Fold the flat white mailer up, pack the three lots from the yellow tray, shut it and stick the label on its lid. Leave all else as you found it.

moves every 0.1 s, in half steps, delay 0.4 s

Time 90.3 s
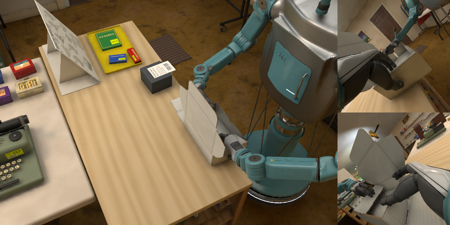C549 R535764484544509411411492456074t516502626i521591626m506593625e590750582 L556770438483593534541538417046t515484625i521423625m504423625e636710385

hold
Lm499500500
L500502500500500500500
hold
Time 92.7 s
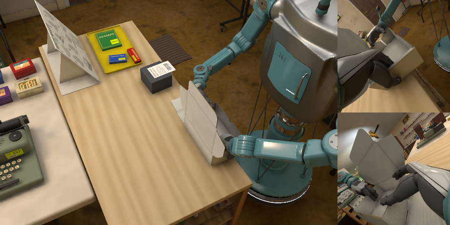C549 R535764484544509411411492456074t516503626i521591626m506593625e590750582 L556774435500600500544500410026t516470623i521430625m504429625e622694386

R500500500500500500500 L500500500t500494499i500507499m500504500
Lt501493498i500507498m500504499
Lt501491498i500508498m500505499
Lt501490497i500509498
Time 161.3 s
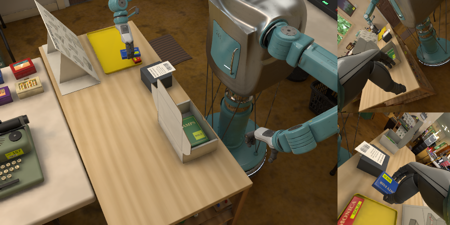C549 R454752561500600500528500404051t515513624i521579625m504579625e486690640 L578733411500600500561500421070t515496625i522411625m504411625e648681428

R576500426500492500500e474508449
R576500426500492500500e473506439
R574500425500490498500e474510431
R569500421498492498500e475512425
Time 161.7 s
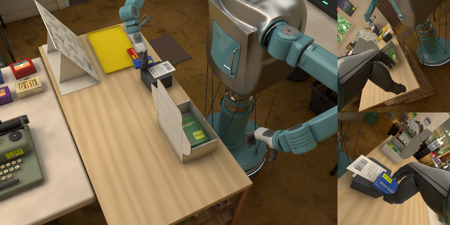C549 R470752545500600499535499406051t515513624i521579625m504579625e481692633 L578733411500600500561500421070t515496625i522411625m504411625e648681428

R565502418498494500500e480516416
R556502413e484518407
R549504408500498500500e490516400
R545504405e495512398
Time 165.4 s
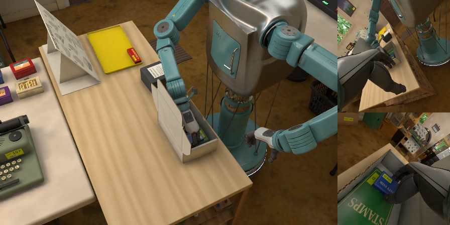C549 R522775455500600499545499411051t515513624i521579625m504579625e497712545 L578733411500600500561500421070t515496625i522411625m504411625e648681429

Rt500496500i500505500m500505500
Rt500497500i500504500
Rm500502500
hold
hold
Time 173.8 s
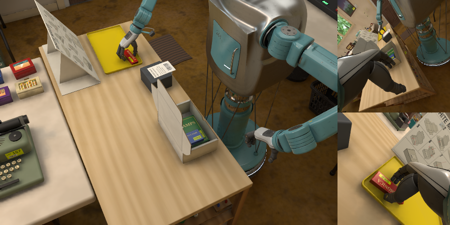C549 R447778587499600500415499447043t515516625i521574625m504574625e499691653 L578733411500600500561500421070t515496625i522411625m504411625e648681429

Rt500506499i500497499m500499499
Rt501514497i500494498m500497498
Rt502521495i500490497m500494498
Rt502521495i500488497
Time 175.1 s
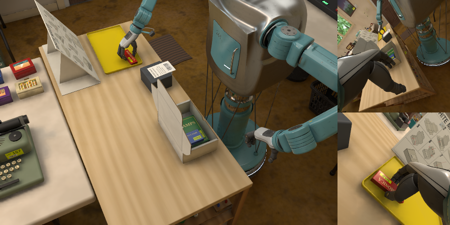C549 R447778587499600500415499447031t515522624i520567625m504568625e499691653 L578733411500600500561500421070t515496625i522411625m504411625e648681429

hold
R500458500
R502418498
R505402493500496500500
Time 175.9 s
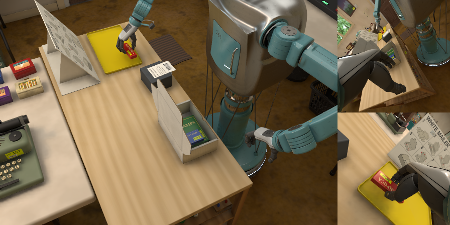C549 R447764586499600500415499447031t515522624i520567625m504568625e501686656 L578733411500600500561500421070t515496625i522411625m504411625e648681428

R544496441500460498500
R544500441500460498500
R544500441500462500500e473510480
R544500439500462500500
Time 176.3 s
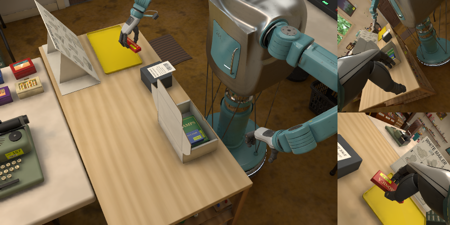C549 R453752578499600500426499432031t515522625i520567625m504568625e503682657 L578733411500600500561500421070t515496625i522411625m504411625e648681429

R544500439500460500500
R546502441500460498500
R544500441498462498500
R544500441498462500500
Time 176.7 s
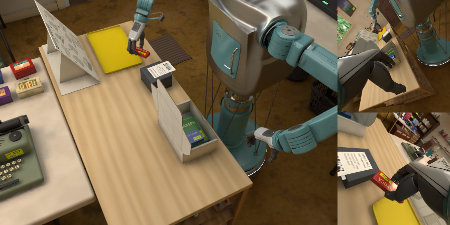C549 R463752565499600500449499414031t515522625i520567625m504568625e499685654 L578733411500600500561500421070t515496625i522411625m504411625e648681428

R544500441500462500500t500521495
R544500441500462500500e463514451
R544500441500462500500e462510445
R546500443500462500500
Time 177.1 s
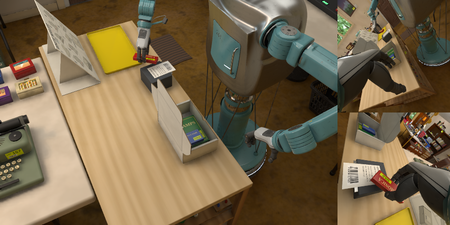C549 R472752552500600499476499403031t515522625i520567625m504568625e491689647 L578733411500600500561500421070t515496625i522411625m504411625e648681428

R546500441500462498500
R546500439500460498500
R545500437500462500500
R550502426500466500500
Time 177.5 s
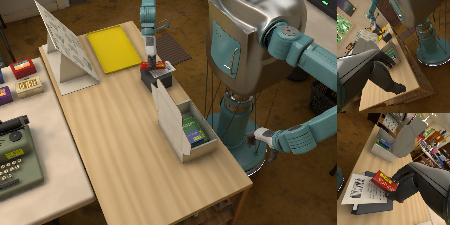C549 R482752539500600499505499400031t514522624i520567625m504568625e483692636 L578733411500600500561500421070t515496625i522411625m504411625e648681428

R552504414500472500500e475514397
R551504404498482500500e482512389
R546504400
R544506401500498500500
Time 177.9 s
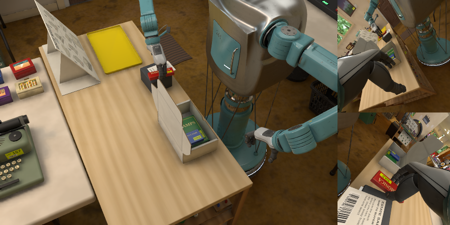C549 R491752526500600500533499406031t514522624i520567625m504568625e476696621 L578733411500600500561500421070t515496625i522411625m504411625e648681428

R544508399
R544506399
R544506399
R544506399e532504398
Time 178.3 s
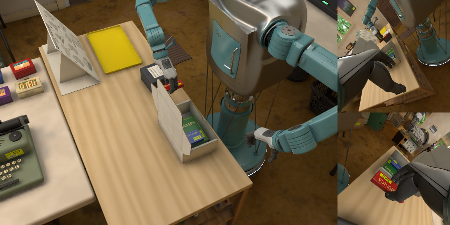C549 R502754505500600499544499410031t514522624i520567625m504568625e472699598 L578733411500600500561500421070t515496625i522411625m504411625e648681428

R541506405e535502408
R524504442e524502446
R507500481
hold
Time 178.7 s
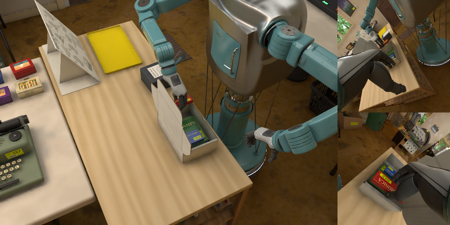C549 R511755483501600500544500410031t514522624i520567625m504568625e475702574 L578733411500600500561500421070t515496625i522411625m504411625e648681428

hold
R498524498
R498546498
R496554499
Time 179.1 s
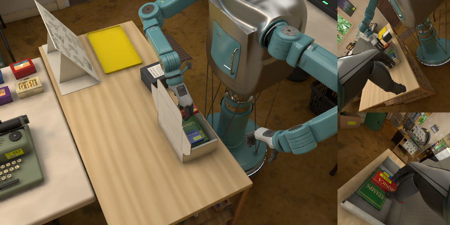C549 R516756472500600500544500410031t514522624i520567625m504568625e480702561 L578733411500600500561500421070t515496625i522411625m504411625e648681428

R496552499
R498548498
R498544498
R498536500
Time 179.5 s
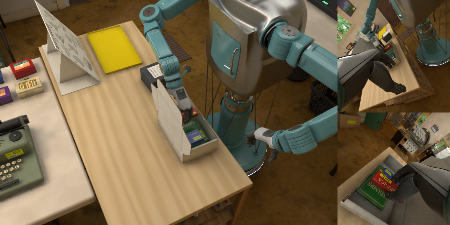C549 R515762472500600500544499410031t514522624i520567625m504568625e481705561 L578733411500600500561500421070t515496625i522411625m504411625e648681428

R498526500
R500514500
hold
hold
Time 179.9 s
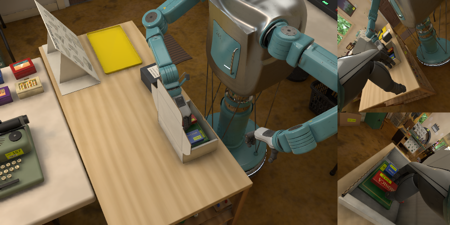C549 R514772472500600500544500410031t514522624i520567625m504568625e484711561 L578733411500600500561500421070t515496625i522411625m504411625e648681429

Rt502516497i500491498m500494498
Rt500505499i500497499m500498499
Rt500499500i500501500m500501500
Rt500499500i500501500m500501500
Rt500499500i500502500m500502500
Rt500498500i500502500m500502500
Rt500496500i500505500m500506500
Rt500497500m500505500
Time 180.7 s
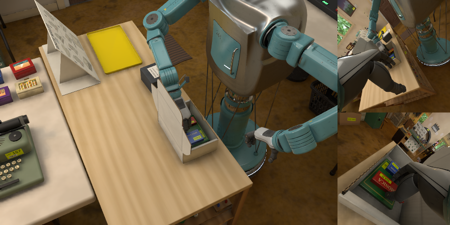C549 R514775472500600499544499410034t514520625i521569625m504569625e485713561 L578733411500600500561500421070t515496625i522411625m504411625e648681429

Rt501500500
hold
hold
Rm501501500
hold
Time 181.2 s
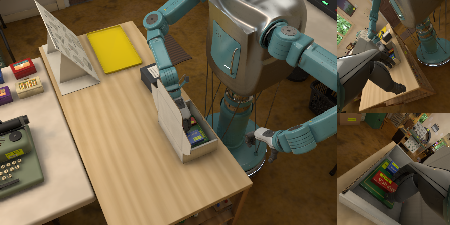C549 R514775472500600499544499410042t514517625i521574625m504575625e485713561 L578733411500600500561500421070t515496625i522411625m504411625e648681428

hold
R500484500
R500466500
R502450500e486470500
R504442501m500499500e484464500
R504434501
R504436501
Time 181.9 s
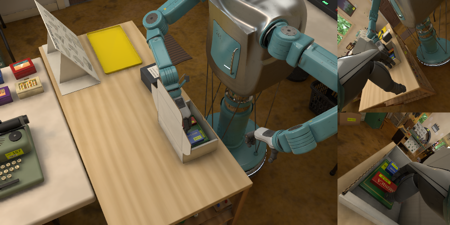C549 R514773472500600499544499410042t515518625i521574625m505576625e485712561 L578733411500600500561500421070t515496625i522411625m504411625e648681429

R502460502
hold
R500498500
hold
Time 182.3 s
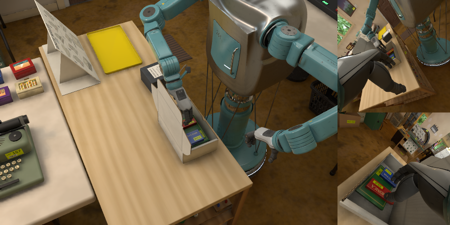C549 R515760472500600499544499410041t515518625i521574625m505575625e482705561 L578733411500600500561500421070t515496625i522411625m504411625e648681428

R500500502t500498500i500503500m499503500 L498502500
R499500510t500492500i500509500m499509500 L485508506500502500500
R499500518502500502500t500487500i500514500m500514500 L471514512500504500500
R497500523t500483500i500516500m500516500 L464518515500504500500
R498498525502500502500t500482500i500517500m500517500 L464520515500504500500
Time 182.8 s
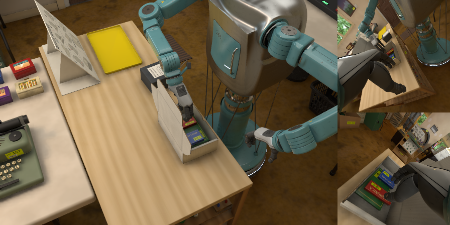C549 R515756472500600499544499410041t515518625i521574625m505575625e481703561 L578733411500600500561500421070t515496625i522411625m504411625e648681428

R496498525504500501500t500483498i500513500m500517500 L464520515500506500500
R498498525t500488498i500509500m500512500 L464518515500506500500
R498498525504500499500i500506499 L464518515500504500500
R498498525504500501500 L464520517500504500500
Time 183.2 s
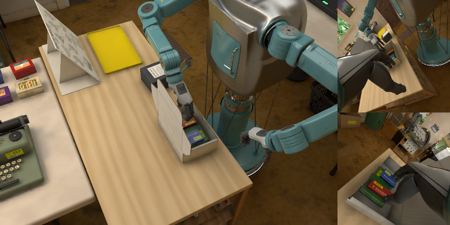C549 R515756476500600500544500410068t515506625i521588625m504589625e479703564 L573736413500600500560500420070t515496625i522411625m504411625e645681426

R497498523 L464520517500506502500
R497500523502498502500 L464518515500506502500
R498500525504500501500 L464518513500504500500
R498498525504500501500 L464518515500504500500
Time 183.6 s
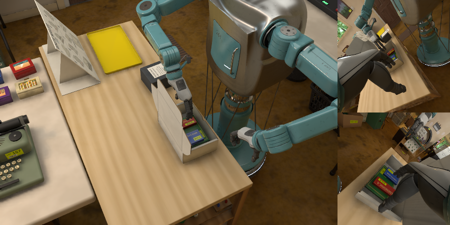C549 R514756481499600503544503410096t515488623i521604625m504605626e477702568 L565740417500600500557500418070t515496625i522411625m504411625e639680422

R497498523 L464520515500504500500
R497498523502500502500e492490515 L464520515500504500500
R498500525504500501500e492488513 L464518515500506500500
R498498525504500501500 L464518515
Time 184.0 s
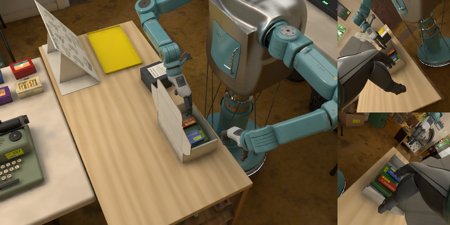C549 R514756487498600505544506410096t515487623i521605624m504606626e476701571 L557744420500600500553500415070t515496625i522411625m504411625e632681419

R498498525 L464520515498504502500
R497498523502500502500 L464518515498506502500
R497500523504500501500 L466518515500506500500
R497500523 L464518515500504500500
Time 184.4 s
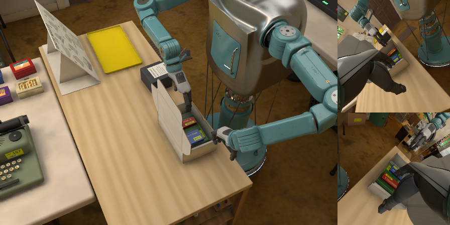C549 R513755492496600507544508411096t515487623i521605624m504606626e474699575 L550749424501600500550500413070t515496625i522411625m504411625e625682415

R498498525502500502500 L464520515500504500500
R497498523502500502500 L468518515500504500500
R498498514 L479510509
R499500506502500500500
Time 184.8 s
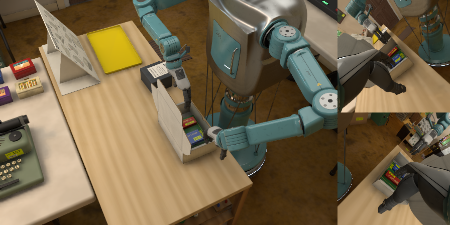C549 R513755496495600509544510411096t515487623i521605624m504606626e473699578 L543752427500600500547500412070t515496625i522411625m504411625e616683413

hold
hold
R500524502507500503500 L500510498500502500500e494496499
R499550506513502506500 L499518496
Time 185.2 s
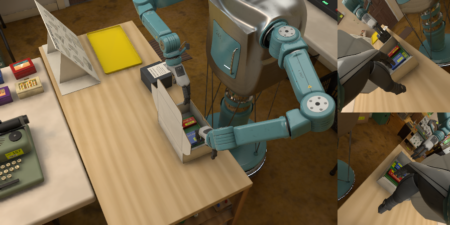C549 R512755501495599510544512411096t515487623i521605624m504606626e472698582 L535756430501600500545500411070t515496625i522411625m504411625e609684412

R499560506 L499518496
R500558502 L500516498
R500556502500500502500 L500512500
R500552500 L500510500
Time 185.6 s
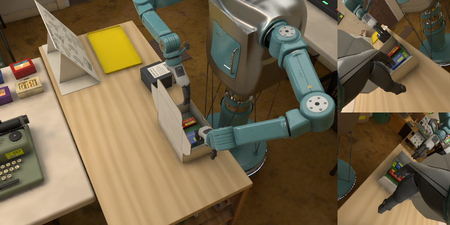C549 R512756502494599513544514411096t515487623i521605624m504606626e473699581 L535757430500600500544500410070t515496625i522411625m504411625e609684412

R500542500 L500510500
R500528500 L500510500
R500514502
hold
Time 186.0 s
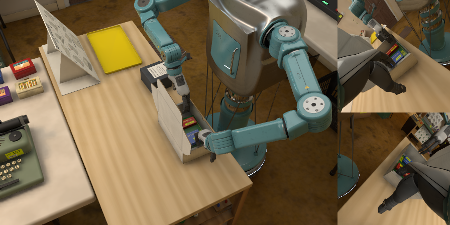C549 R512768503492598517543519411096t515487623i521605624m504606626e475705580 L535760429500600500544500410070t515496625i522411625m504411625e607685412

Li499500500
Ri501500500
R500502500
R501502494
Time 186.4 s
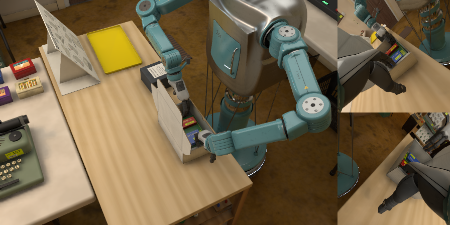C549 R512775503492598517542519411096t515487623i521606624m504606626e476708579 L535761429500600500544500410070t515496625i522411625m504411625e607685412

R502502488 Li500499501
R502500484
R501500482 Lm499499501
R499500482m500503499
R499500482e503492481
